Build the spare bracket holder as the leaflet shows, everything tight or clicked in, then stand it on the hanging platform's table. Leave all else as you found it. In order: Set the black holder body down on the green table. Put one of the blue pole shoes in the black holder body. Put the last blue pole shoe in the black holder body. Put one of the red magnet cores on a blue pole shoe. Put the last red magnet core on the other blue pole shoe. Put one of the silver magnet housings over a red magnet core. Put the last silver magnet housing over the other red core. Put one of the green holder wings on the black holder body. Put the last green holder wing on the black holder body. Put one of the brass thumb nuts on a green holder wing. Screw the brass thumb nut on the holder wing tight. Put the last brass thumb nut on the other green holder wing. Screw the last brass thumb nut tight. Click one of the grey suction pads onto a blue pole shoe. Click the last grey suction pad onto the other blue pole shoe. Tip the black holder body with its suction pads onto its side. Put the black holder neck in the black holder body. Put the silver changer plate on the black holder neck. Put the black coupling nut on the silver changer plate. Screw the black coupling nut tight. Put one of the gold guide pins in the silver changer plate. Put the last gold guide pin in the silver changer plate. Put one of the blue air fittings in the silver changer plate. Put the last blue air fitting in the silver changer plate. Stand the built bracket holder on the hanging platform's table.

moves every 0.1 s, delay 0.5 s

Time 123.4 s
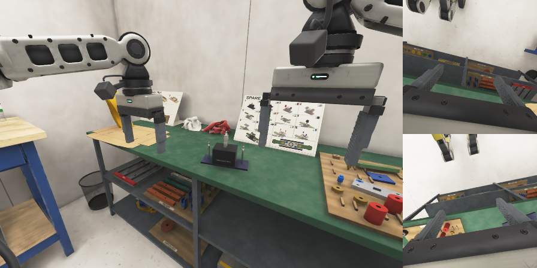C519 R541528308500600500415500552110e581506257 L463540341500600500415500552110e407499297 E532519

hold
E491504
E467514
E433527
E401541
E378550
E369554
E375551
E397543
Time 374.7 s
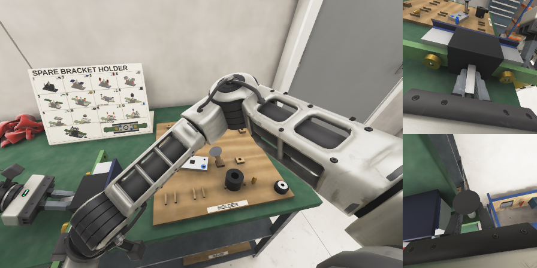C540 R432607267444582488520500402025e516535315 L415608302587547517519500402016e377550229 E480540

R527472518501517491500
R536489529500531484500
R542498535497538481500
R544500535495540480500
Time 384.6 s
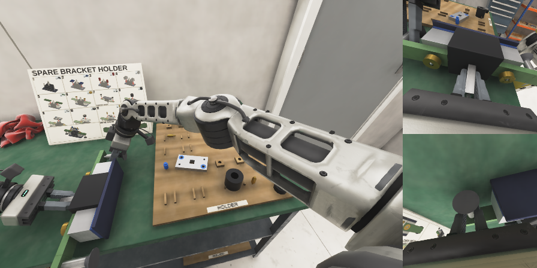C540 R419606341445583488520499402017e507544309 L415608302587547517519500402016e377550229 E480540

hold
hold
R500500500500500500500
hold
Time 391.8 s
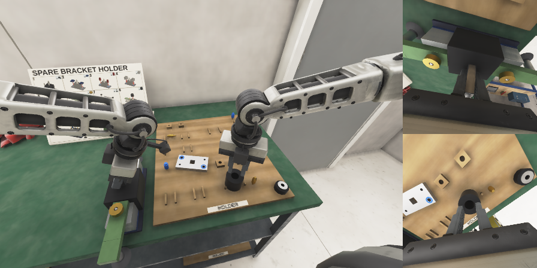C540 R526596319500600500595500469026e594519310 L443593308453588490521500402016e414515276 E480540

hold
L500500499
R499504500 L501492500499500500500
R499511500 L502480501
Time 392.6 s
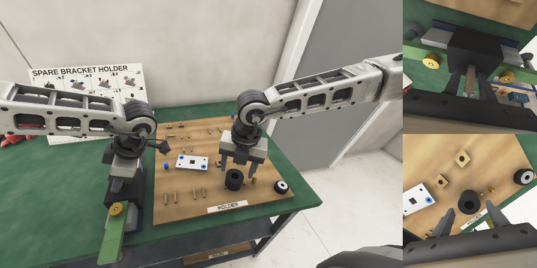C540 R526597319500600500595500469067e593519310 L443592308453588490521499402036e414514276 E480540

R499509500 L455496460503479491500
L454499458504479491500e449503442
R500500500 L455499458505479492500e454506435
L455499459505479492500e460513430
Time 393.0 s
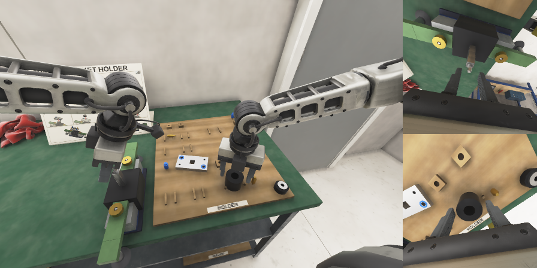C540 R525604319500600500595500470067e592522312 L438576303457589487528499404036e407506268 E480540

L454499460505479492500
L454499460506479493500
L453499460507479494500
L453499461507479495500
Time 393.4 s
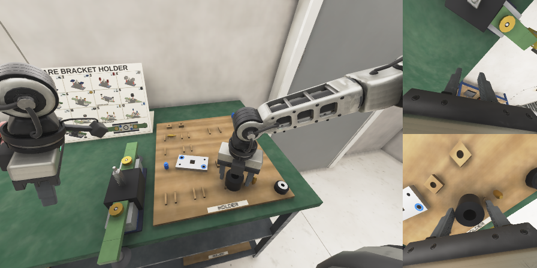C540 R525607319500600500595500469067e591523312 L419575285475595483556500417036e385507243 E480540

L454499462507479496500
L455499463507480496500
L463499470506484497500
L473499479504488499500e511525474
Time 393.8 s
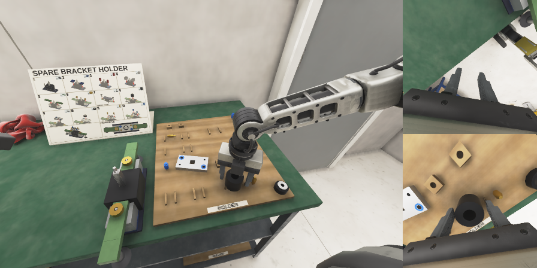C540 R525607319500600500595500469067e591523312 L399574268491599487579499439036e374520209 E480540

L484499489502493500500e506516487
L494500496e502506495
Le500499499
L500500500
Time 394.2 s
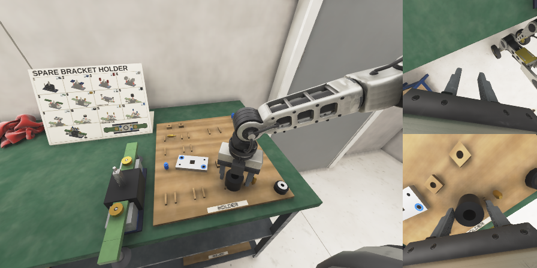C540 R525607319500600500595500469067e591523312 L379573251500600498594499466036e378536184 E480540

hold
hold
hold
hold
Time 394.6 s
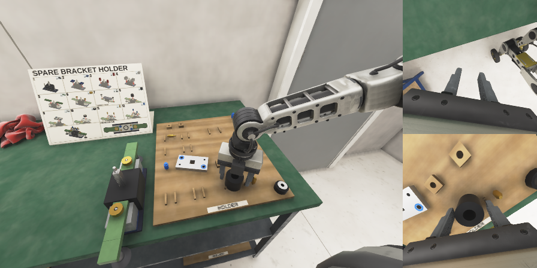C540 R525607319500600500595500469067e591523312 L376573249501600500595499469036e380540181 E480540

R499500500
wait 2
R500500500500500500460
R500500500500500500460
R500500500500500500460
R500500500500500500490
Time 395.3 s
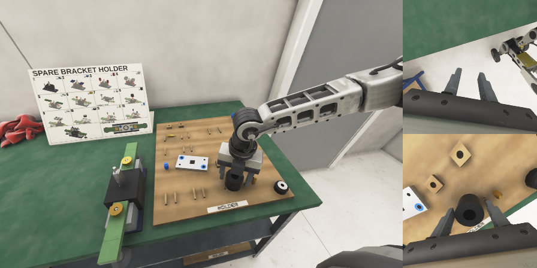C540 R525607319500600500595500469067e591523312 L376573249500600499595499469036e380540181 E480540

R500500500500500500490
R500492500500500500490
R499481499
R486473497500497500500
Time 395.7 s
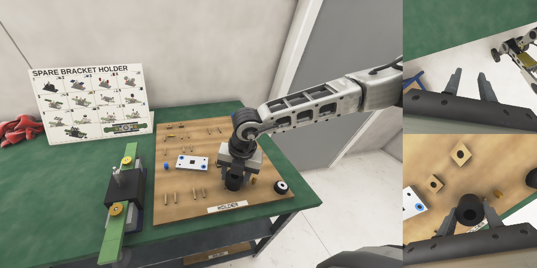C540 R525607319500600500595500469053e591523312 L376573249500600499595499469036e380540181 E480540

R468470493500494500500e473482512
R455471491500492500500e458480517
R449474490500491500500e452480516
R448476488500490500500
R447476488500490500500
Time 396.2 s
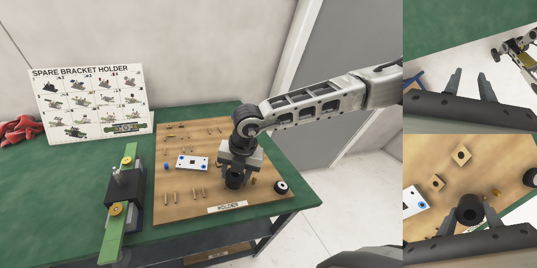C540 R523600319500600500596500471053e590520312 L376573249500600499595499469036e379540181 E480540

R447476488500490501500
R447476489500490501500
R447476489500490501500
R448476488500490500500
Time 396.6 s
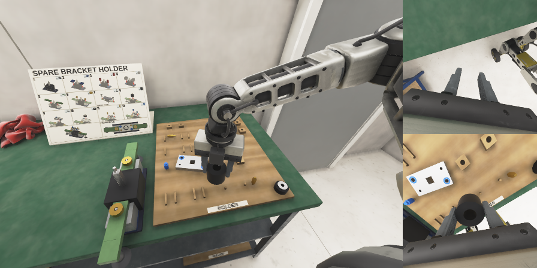C540 R502588314501600500599499485053e570511319 L376573249500600499595499469036e380540181 E480540

R448476488500490500500
R447476489500490501500
R451480490500490501500
R457485491500492501500
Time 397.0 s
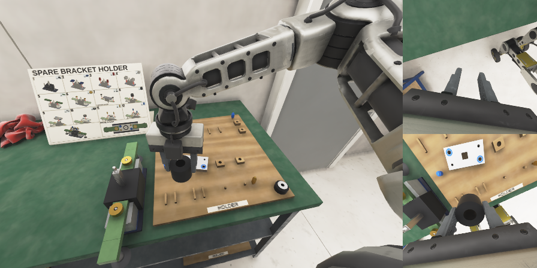C540 R481579309500600500600500498053e547507320 L376573249500600499595499469036e380540181 E480540

R472497494500495501500
R488510497
R498512500
hold
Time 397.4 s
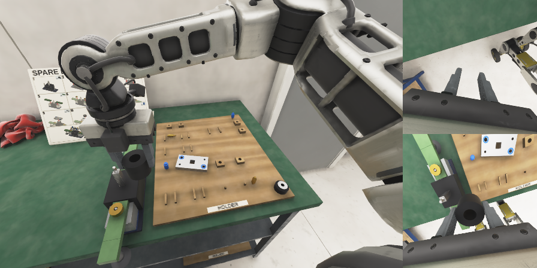C540 R458568304500600500599500513053e526505315 L376573249500600499595499469036e380540181 E480540

hold
R498503511
R496506520
R496511517
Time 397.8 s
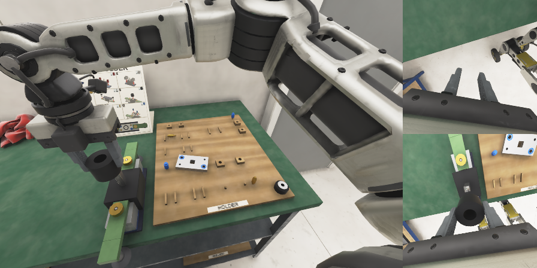C540 R448569302500600500598500520053e519508312 L376573249500600499595499469036e380540181 E480540

R497514510501500500500
R499510504
hold
hold
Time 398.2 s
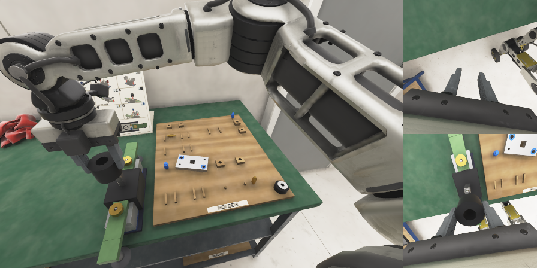C540 R447571305500600500598500520053e518509313 L376573249500600499595499469036e380540181 E480540

hold
R500500500
R500501500
R500503500
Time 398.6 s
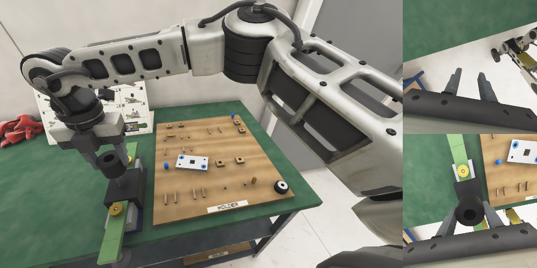C540 R446575309500600500598500520053e518512313 L376573249500600499595499469036e380540181 E480540

R500504499
R500504499
R500504500
R500504500
hold
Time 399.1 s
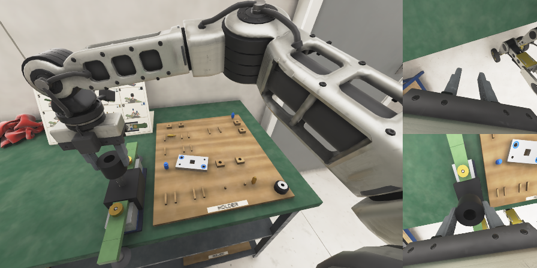C540 R446576309500600500598500520053e518512313 L376573249500600499595499469036e380540181 E480540

hold
hold
R500506500
R500515500
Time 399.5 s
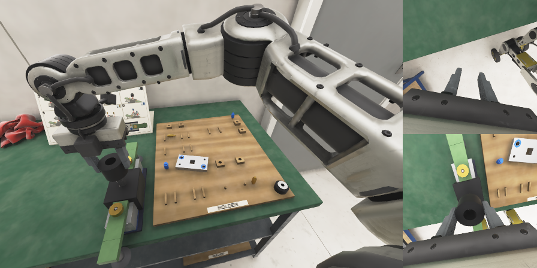C540 R446578309500600500598500520053e517513313 L376573249500600499595499469036e380540181 E480540

R500521500
R500523500
R500518500
R500511500e498503500
R500504500e499498499
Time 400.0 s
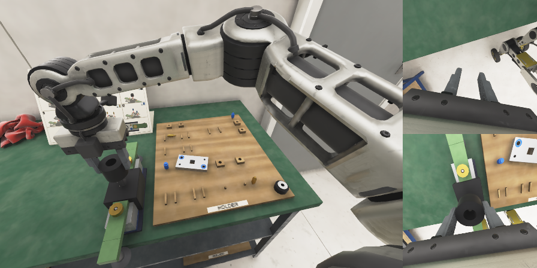C540 R446582309500600500598500520053e517515314 L376573249500600499595499469036e380540181 E480540

hold
hold
hold
R500500500500500500519
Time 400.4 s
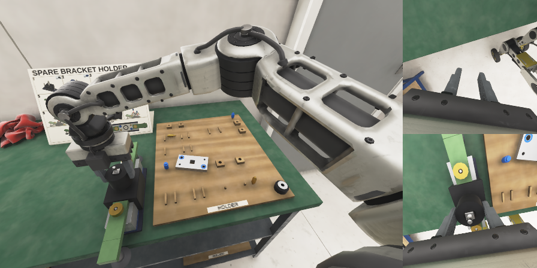C540 R446589309500600500598500520053e516519314 L376573249500600499595499469036e380539181 E480540

hold
hold
hold
R500494500
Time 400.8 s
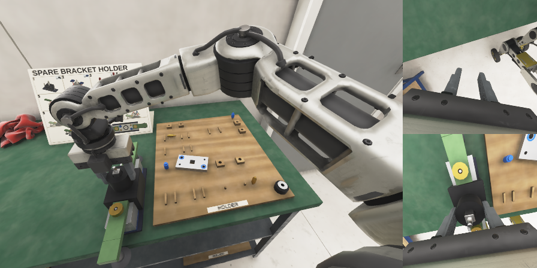C540 R446590309500600500598500520053e516518314 L376573249500600499595499469036e380540181 E480540

R500483500
R501469500
R501455500
R506457504500494500500
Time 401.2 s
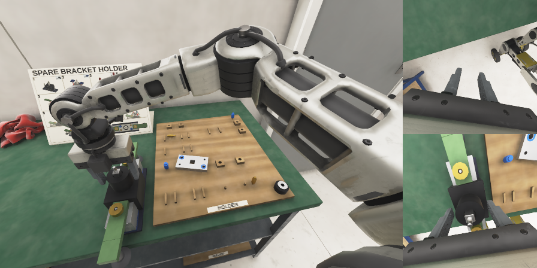C540 R446590309500600500598500520072e516518314 L376573249500600499595499469036e380540181 E480540

R517475511500485500500
R529499519499477499500
R537518525499471499500
R541530527500468500500
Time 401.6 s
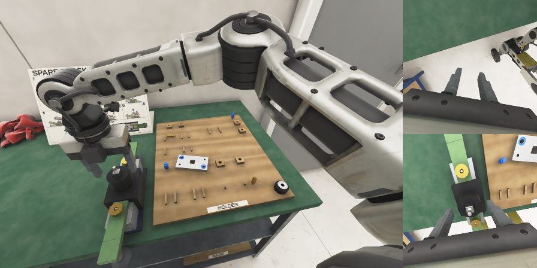C540 R446574309499600500598501521072e518512313 L376573249500600499595499469036e380540181 E480540

R542533527500467500500
R541532527500467500500
R541532527500466500500
R541532526500467500500
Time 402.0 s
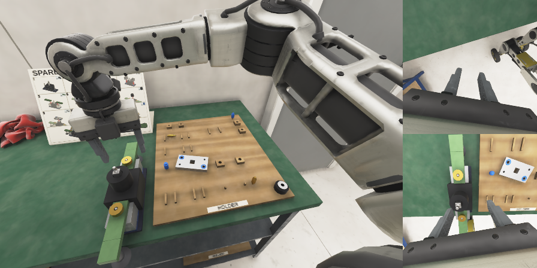C540 R457574316500600500586500550072e529512318 L376573249500600499595499469036e380540181 E480540

R539530526500469500500
R532525522500473500500
R523518515500481500500
R514510508501489500500
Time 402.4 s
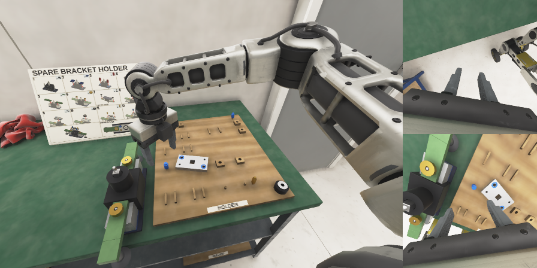C540 R478590330500600500545500589072e547520323 L376573249501600499595499469036e380540181 E480540

R506504504
R501501501500499499500
hold
hold
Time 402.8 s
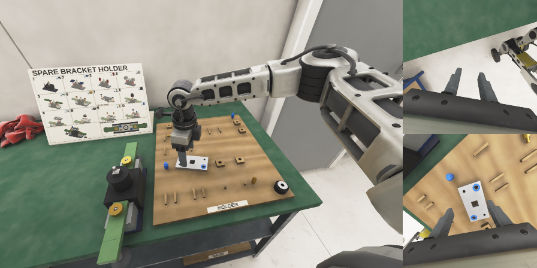C540 R491600338500600500512501599072e559527324 L376573249500600499595499469036e380540181 E480540

R500506500e499499500
R500514499500501500500
R500518499
R500518500
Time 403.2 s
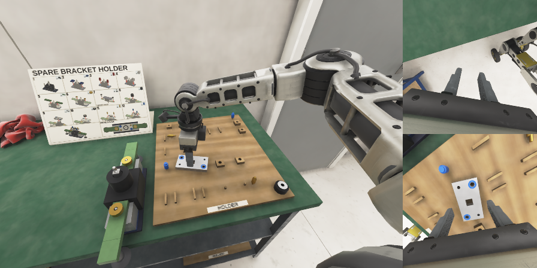C540 R491601339500600500510500600072e560528324 L376573249500600499595499469036e380540181 E480540

R500515500
R500512500
R500507500
hold
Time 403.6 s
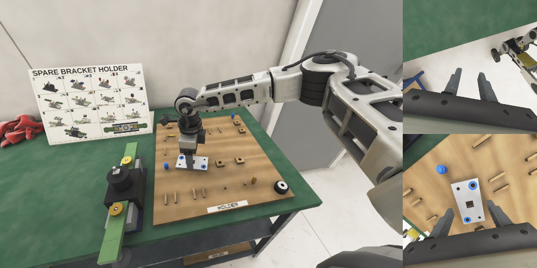C540 R491607339500600500510500599072e559529324 L376573249500600499595499469036e380540181 E480540

hold
hold
R500500500500500500460
R500500500500500500460
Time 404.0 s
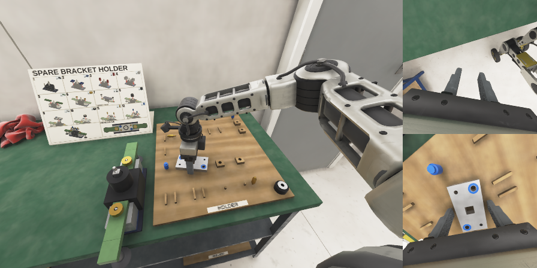C540 R491611339500600500510500599072e558532324 L376573249500600499595499469036e380540181 E480540

R500500500500500500460
R500500500500500500490
R500494500500500500490
R500483500500500500490
R493471496500505501500
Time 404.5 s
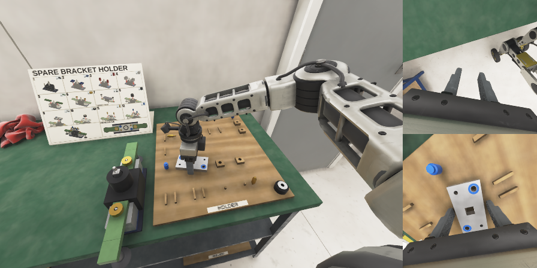C540 R491611339500600500510500599058e558532324 L376573249500600499595499469036e380540181 E480540

R483461489500514500500
R473456483500520500500
R468456479500524500500
R466459477500527500500e471474496
R464461477500528500500
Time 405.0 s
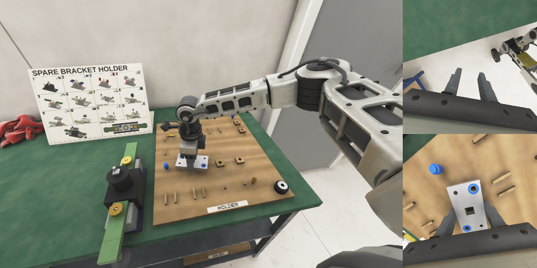C540 R491606338500600500512500599058e558529324 L376573249500600499595499469036e380540181 E480540

R461467475500530500500
R457476472500534500500
R455485471500537500500
R455493471500536500500
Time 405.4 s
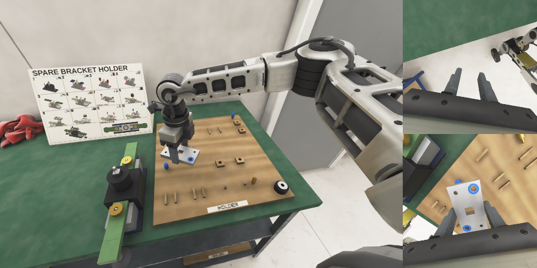C540 R477586329500600500547500588058e548519323 L376573249500600499595499469036e380540181 E480540

R462498475500531500500
R473499482500522501500
R485499490500513501500
R494499496
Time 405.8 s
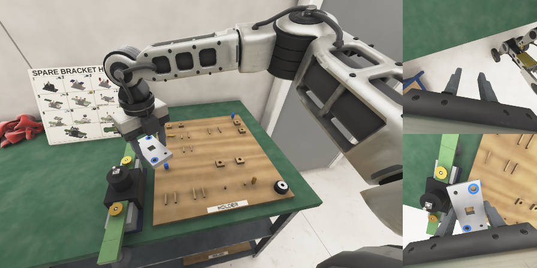C540 R459575317500600500584500554058e530512318 L376573249500600499595499469036e380540181 E480540

hold
hold
R500505500
R500511500
